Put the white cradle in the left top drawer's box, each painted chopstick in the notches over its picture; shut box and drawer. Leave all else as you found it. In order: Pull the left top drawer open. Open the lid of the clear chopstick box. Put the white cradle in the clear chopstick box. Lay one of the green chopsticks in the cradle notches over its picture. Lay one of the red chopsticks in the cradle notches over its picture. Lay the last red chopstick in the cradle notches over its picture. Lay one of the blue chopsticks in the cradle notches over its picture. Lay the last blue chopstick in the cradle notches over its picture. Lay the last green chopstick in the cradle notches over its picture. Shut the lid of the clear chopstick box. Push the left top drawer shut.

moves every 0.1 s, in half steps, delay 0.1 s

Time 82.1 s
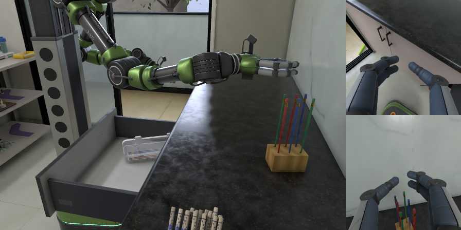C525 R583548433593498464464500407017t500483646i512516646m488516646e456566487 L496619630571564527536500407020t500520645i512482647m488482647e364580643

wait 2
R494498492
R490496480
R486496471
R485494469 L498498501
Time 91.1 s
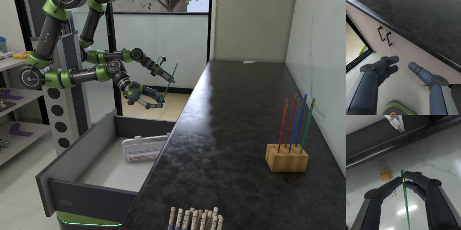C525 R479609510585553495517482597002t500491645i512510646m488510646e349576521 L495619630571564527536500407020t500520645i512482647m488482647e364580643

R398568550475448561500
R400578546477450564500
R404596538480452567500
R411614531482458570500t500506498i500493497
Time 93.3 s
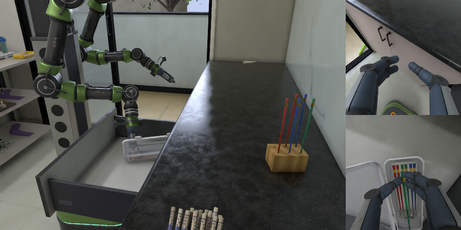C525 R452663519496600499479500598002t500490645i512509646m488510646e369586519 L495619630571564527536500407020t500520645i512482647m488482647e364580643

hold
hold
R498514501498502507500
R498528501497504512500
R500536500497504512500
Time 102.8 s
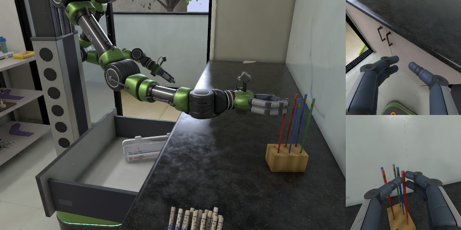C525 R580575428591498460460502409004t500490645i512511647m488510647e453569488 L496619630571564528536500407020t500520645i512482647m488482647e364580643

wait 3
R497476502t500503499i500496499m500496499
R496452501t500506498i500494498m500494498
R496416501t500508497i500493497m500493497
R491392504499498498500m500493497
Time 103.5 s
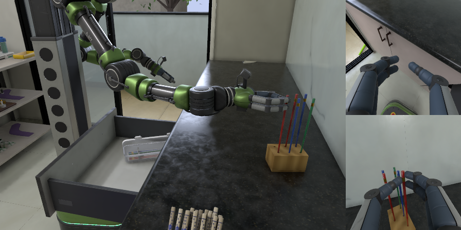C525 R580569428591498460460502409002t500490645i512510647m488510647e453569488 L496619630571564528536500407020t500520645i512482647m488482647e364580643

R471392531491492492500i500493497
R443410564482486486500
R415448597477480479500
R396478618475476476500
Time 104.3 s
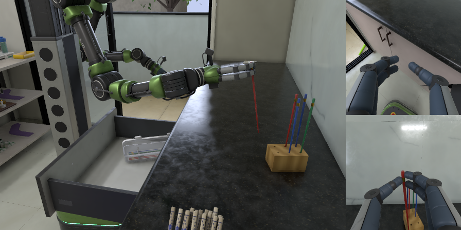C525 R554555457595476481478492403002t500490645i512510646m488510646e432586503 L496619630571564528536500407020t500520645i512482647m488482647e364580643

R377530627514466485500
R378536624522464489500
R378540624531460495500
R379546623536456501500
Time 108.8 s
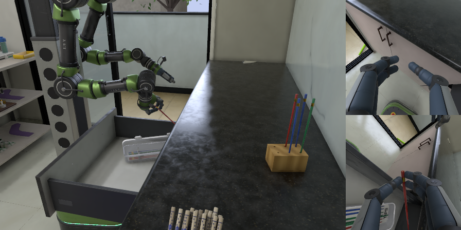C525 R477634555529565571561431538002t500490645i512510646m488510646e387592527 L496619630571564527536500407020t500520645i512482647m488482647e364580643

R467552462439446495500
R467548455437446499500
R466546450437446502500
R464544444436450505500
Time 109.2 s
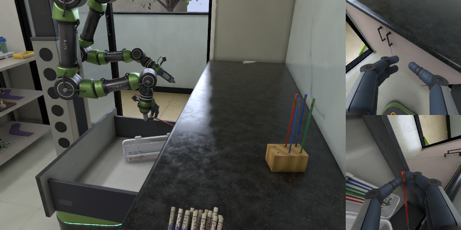C525 R472643548512585551542449575002t500490645i512510646m488510646e387592524 L496619630571564527536500407020t500520645i512482647m488482647e364580643

R463540440434452508500
R461538437432454508500
R462534434430456509500
R460530432429458508500
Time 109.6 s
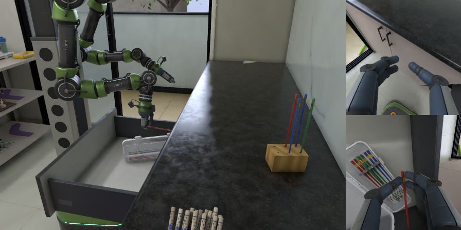C525 R465650536497599513516488598002t500490645i512510646m488510646e387592521 L496619630571564527536500407020t500520645i512482647m488482647e364580643

R462526431428462506500
R462522431428462503500
R465518432428464500500
R467518435429462498500
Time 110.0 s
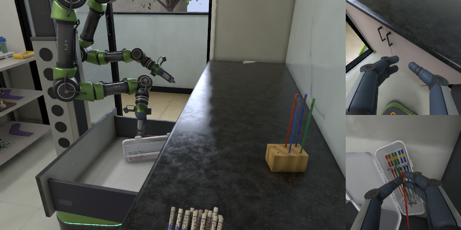C525 R459654526495597477497523597002t500490645i512510646m488510646e385591517 L496619630571564527536500407020t500520645i512482647m488482647e364580643

R469520438433464497500
R472530451449470498500
R474536467466480500500
R480532483
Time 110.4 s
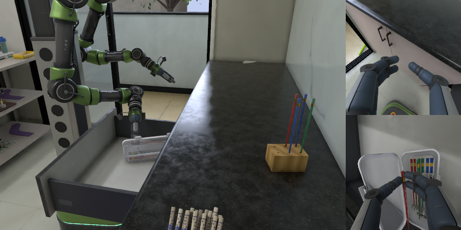C525 R454658515503583445480555581002t500490645i512510646m488510646e385590512 L495619630571564527536500407020t500520645i512482647m488482647e364580643

hold
R496506498498500501500t500506498i500492497
hold
hold
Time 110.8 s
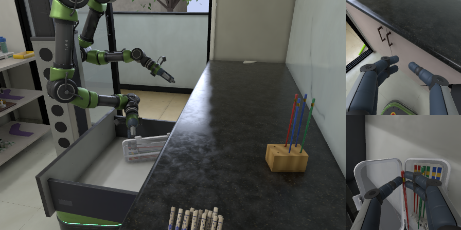C525 R453661514504580441477559578002t500490645i512509646m488510646e385590512 L495619630571564527536500407020t500520645i512482647m488482647e364580643

hold
R500514500500502503500
R500528500498504504500
R500536500
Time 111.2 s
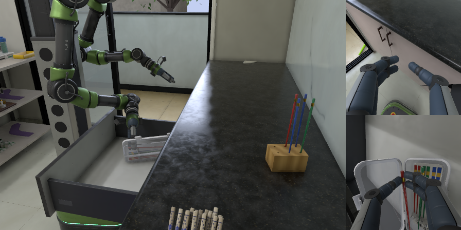C525 R452662514503580440477559578002t500490645i512509646m488510646e386591513 L495619630571564527536500407020t500520645i512482647m488482647e364580643

R500534500500502503500
R500522500
hold
hold
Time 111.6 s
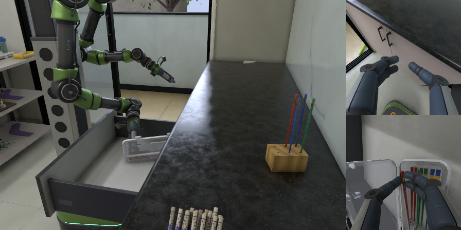C525 R453667514501580440477559578002t500490645i512509646m488510646e388591515 L496619630571564527536500407020t500520645i512482647m488482647e364580643

hold
R500500500
hold
Rt500504499i500497499m500497499
Rt500499500i500499500m500499500
Rt500499500i500501500m500502500
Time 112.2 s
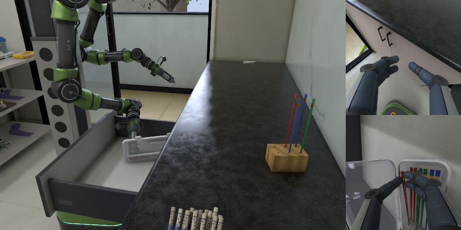C525 R453667514501580440477559578003t500490646i512509646m488510647e388591515 L495619630571564527536500407020t500520645i512482647m488482647e364580643

Rt500497500i500503500m500503500
Rt500497500i500504500m500504500
hold
Rt500498500
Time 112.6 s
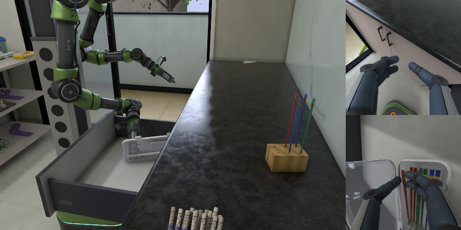C525 R453667514501580440477559578010t500486646i512513647m488514647e388591515 L495619630571564527536500407020t500520645i512482647m488482647e364580643

hold
R500488503503500500500
R499468508511500502500
R506438518522504499500
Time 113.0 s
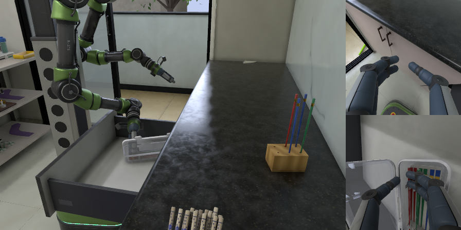C525 R453666514501581441477558578012t500485646i512514647m488514647e387591514 L495619630571564527536500407020t500520645i512482647m488482647e364580643

R517408527535512494500
R540394528544522482500
R562394524551536468500
R581402512551546455500
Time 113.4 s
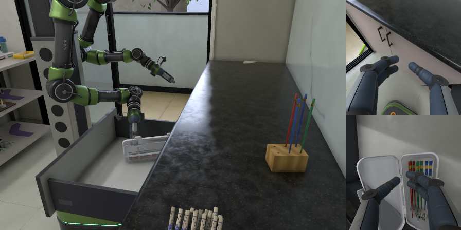C525 R456653518502591458486542590012t500485646i512514647m488514647e382590513 L495619630571564527536500407020t500520645i512482647m488482647e364580643

R593408501549552449500
R597410486549552445500
R600412474547552443500
R599416462547550443500
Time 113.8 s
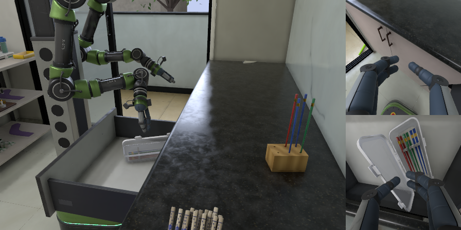C525 R471638519520596482521513597012t500485646i512514647m488514647e382591520 L496619630571564527536500407020t500520645i512482647m488482647e364580643

R602418453548548440500
R601422445547546438500
R604426439548546437500
R604432436548544437500
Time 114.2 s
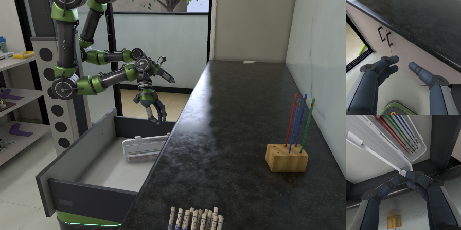C525 R489624512549587499545476586012t500485646i512514647m488514647e387592526 L495619630571564527536500407020t500520645i512482647m488482647e364580643

R604434432550542436500
R604438429550538433500
R603438427551536435500
R600438427553534434500
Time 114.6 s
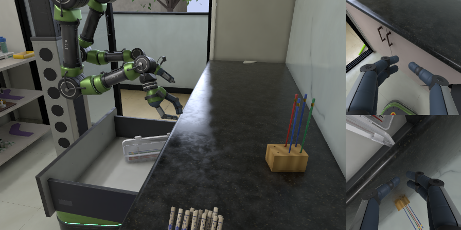C525 R507614501577564506547438563012t500485646i512514647m488514647e393593529 L496619630571564527536500407020t500520645i512482647m488482647e364580643

R598438428554534435500
R596440427557532436500
R594440426559532439500
R592440425562530439500
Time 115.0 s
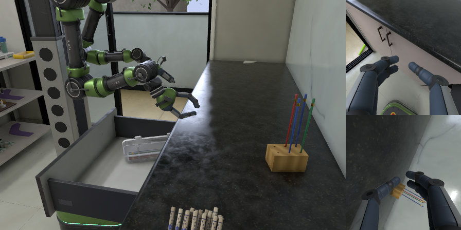C525 R524603489595530504528409531012t500485646i512514647m488514647e402593527 L496619630571564527536500407020t500520645i512482647m488482647e364580643

R589438425565528443500
R587438426567526443500
R588436428570524446500
R588436428571522448500
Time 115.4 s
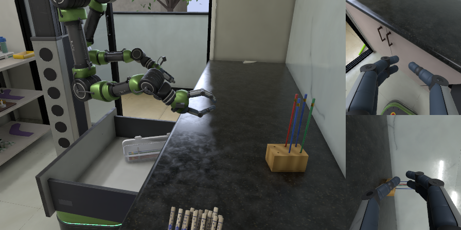C525 R541591475600495492494401488012t500485646i512514647m488514647e412593521 L496619630571564527536500407020t500520645i512482647m488482647e364580643

R591436428573520451500
R591434428575520453500
R593432427577518456500
R592430425578516458500
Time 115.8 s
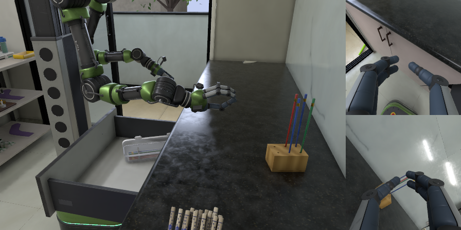C525 R554581464594477476468416456012t500485646i512514647m488514647e425590513 L496619630571565527536500407020t500520645i512482647m488482647e364580643

R592428425580514461500
R589428425582514462500
R589426425583514464500
R584428426582512467500
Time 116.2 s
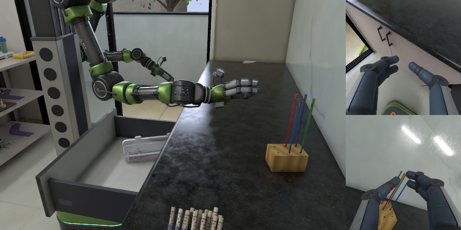C525 R569569451585472456448452429012t500485646i512514647m488514647e440583505 L496619630571565527536500407020t500520645i512482647m488482647e364580643

R581430428581512468500
R569438439571508472500
R557450453561506478500
R536466468542504486500
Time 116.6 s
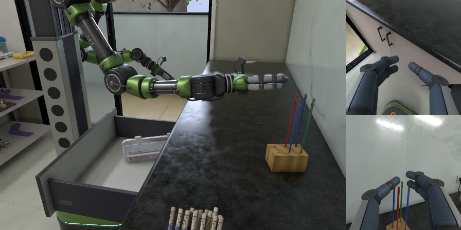C525 R583558438578482440439500421012t500485646i512514647m488514647e453574499 L496619630571565527536500407020t500520645i512482647m488482647e364580643

R518480484524502492500
hold
hold
hold
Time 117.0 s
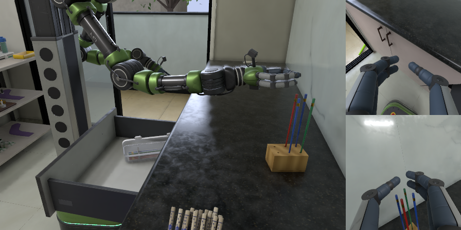C525 R586556436577486437438511422012t500485646i512514647m488514647e456571498 L496619630571564527536500407020t500520645i512482647m488482647e364580643

hold
hold
hold
R497496502
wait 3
R506510505499494508500t500498500i500503500m500502500
R514526509498486514500
R519544509497482517500t500498500i500502500
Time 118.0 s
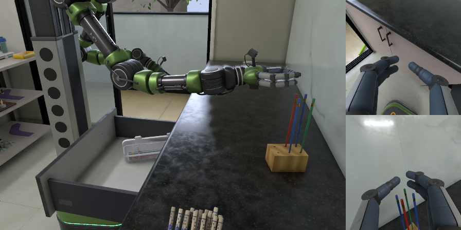C525 R587557436578487438439509421014t500484646i512515647m488515647e457571497 L496619630571564527536500407020t500520645i512482647m488482647e364580643

R518558507499482516500
R511562505
R505564504
R501562502
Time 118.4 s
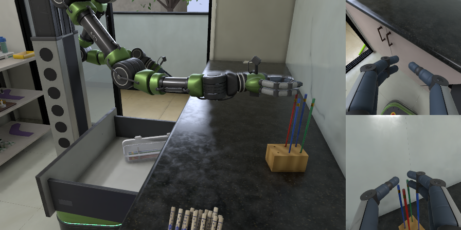C525 R590566437584493445446504416016t500483646i512516647m488516647e458569495 L496619630571564527536500407020t500520645i512482647m488482647e364580643

R500554500
R498534501
R498516501
hold
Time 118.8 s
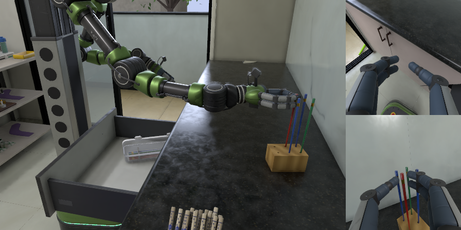C525 R590575437584493446446504416016t500483646i512516647m488516647e459568495 L496619630571564527536500407020t500520645i512482647m488482647e364580643

hold
hold
Rt500505500i500495500m500495500
Rt500506500m500494500
R500498503t500506500i500494500m500494500
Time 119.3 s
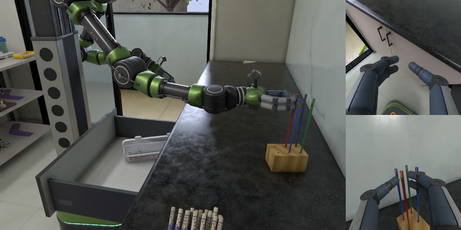C525 R590575437584493446446504416012t500485646i512514647m488514647e459568495 L496619630571564527536500407020t500520645i512482647m488482647e364580643

Rt500506500i500494500m500494500
Rt500506500i500494500m500494500
Rt500502499i500499499m500498499
Rt500504498i500497498m500497498
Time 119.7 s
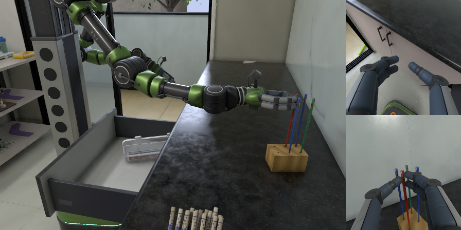C525 R590575437584493446446504416003t500489647i512510648m488510648e459568495 L496619630571564527536500407020t500520645i512482647m488482647e364580643

hold
hold
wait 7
R494476502t500506497i500495498m500494498
R494452502t500509496i500493498m500492497
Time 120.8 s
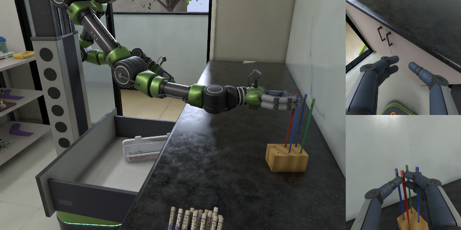C525 R590575437584493446446504416003t500490646i512510647m488510647e459568495 L496619630571564527536500407020t500520645i512482647m488482647e364580643

R491414502t500509496i500493497
R486392508
R470400537502498496500
R449428572502496493500
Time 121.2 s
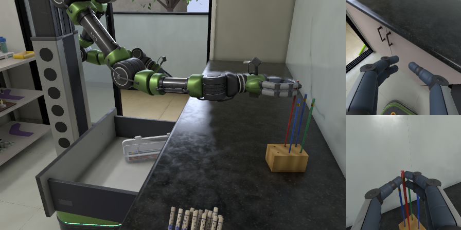C525 R588560438584493446446504416002t500490645i512509647m488509647e457570496 L496619630571564528536500407020t500520645i512482647m488482647e364580643

R428474608503494490500
R412508627498494491500
R399534633488494497500
R391546632475496503500
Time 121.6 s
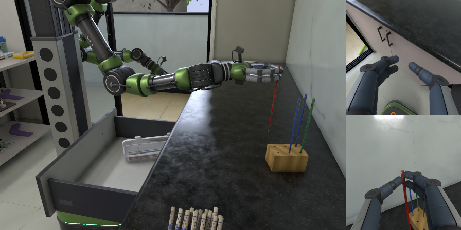C525 R576559457585490449449506414002t500490645i512509647m488509647e443582507 L496619630571564528536500407020t500520645i512482647m488482647e364580643

R388554624458498511500
R388558614444500519500
R397558600432500525500
R407556583426502527500
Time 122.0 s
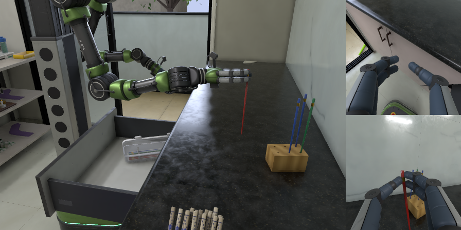C525 R556569478587484454451473417002t500490645i512509647m488509647e422591519 L496619630571564527536500407020t500520645i512482647m488482647e364580643

R418552568424502528500
R425550557424502528500
R431546548424500531500
R435544543424500531500
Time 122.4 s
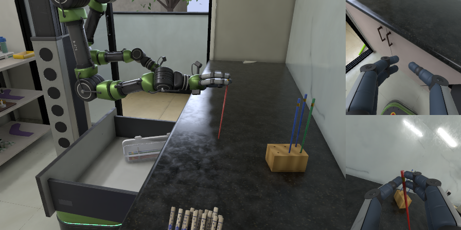C525 R544577488590480461458433438002t500490645i512509647m488509647e408593525 L496619630571565527536500407020t500520645i512482647m488482647e364580643

R437542539424498531500
R438540538424496528500
R442538535425496530500
R443538534425494530500
